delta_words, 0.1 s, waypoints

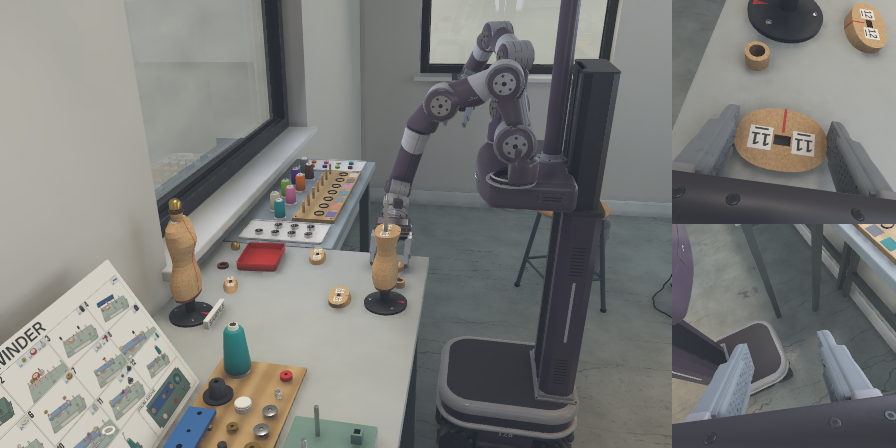R 411 533 2064, -36 65 -67, -87 2 49, 60. L 122 733 1390, -16 65 -75, -98 0 22, 80. Base. Camera 756, -1 41 91, 100 3 0

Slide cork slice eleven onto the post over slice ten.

R right 0 ccw 1 L right 5 up 37 near 7 tipaway 0 close 9 B500500500
